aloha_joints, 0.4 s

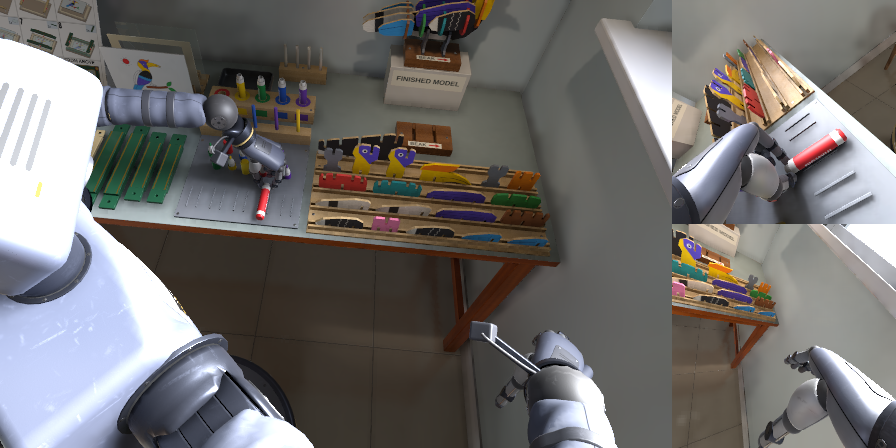R joints 2 127 -25 123 87 -20 39, 436 -427 994, 0 0 -100, 100 0 0, 96, tips 15 -12 123, 21 106 124, 4 106 125, -13 107 122, -28 104 102. L joints 42 59 -59 106 71 -53 -12, 489 228 802, -5 6 -100, -63 77 8, 4, tips 15 -31 125, 16 -58 126, 6 -43 74, -10 -40 66, -21 -39 60. Torso joints 673. Base. Camera 79 -320 1649, 44 35 -83, 69 -72 6
[0.733, 1.022, -1.032, 1.843, 1.236, -0.924, -0.203, 0.04, 0.015, -0.031, 0.125, 0.016, -0.058, 0.126, 0.006, -0.043, 0.074, -0.010, -0.040, 0.066, -0.021, -0.039, 0.060, 0.034, 2.219, -0.445, 2.148, 1.512, -0.349, 0.682, 1.00, 0.015, -0.012, 0.123, 0.021, 0.106, 0.124, 0.004, 0.106, 0.125, -0.013, 0.107, 0.122, -0.028, 0.104, 0.102, 0.673, 0.000, 0.000, 0.000]

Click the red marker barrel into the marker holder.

[0.752, 1.028, -1.012, 1.830, 1.323, -0.966, -0.204, 0.03, 0.015, -0.033, 0.124, 0.016, -0.058, 0.125, 0.006, -0.043, 0.073, -0.010, -0.041, 0.065, -0.021, -0.039, 0.059, 0.034, 2.219, -0.445, 2.148, 1.513, -0.349, 0.680, 1.00, 0.015, -0.012, 0.123, 0.021, 0.106, 0.124, 0.004, 0.106, 0.125, -0.013, 0.107, 0.122, -0.028, 0.104, 0.102, 0.673, 0.000, 0.000, 0.000]
